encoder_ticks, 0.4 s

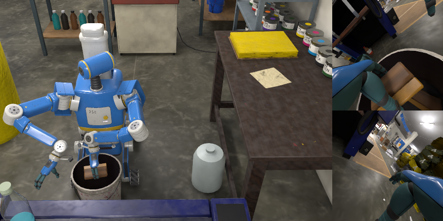R joints 93 70 -107 127 40 -86 126, 542 -267 392, 19 -15 -97, 76 -60 24, 96, tips 15 -21 118, 21 115 119, 4 115 120. L joints 89 31 -96 124 52 -89 128, 411 -20 327, -9 -1 -100, -98 -17 9, 89, tips 14 8 124, 21 -96 125, 4 -97 125. Torso joints 47. Base. Camera 1842 342 1925, -78 4 -62, 6 100 0
3101,2841,826,3496,2507,1064,3485,96,15,-21,118,21,115,119,4,115,120,3058,2395,955,3461,2645,1041,3500,89,14,8,124,21,-96,125,4,-97,125,47,0,0,2048

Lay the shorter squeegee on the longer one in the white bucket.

3100,2841,825,3496,2506,1064,3486,96,15,-21,118,21,114,119,4,115,120,2962,2325,857,3346,2516,1105,3522,75,18,-58,117,20,-52,119,4,-73,123,48,0,0,2048
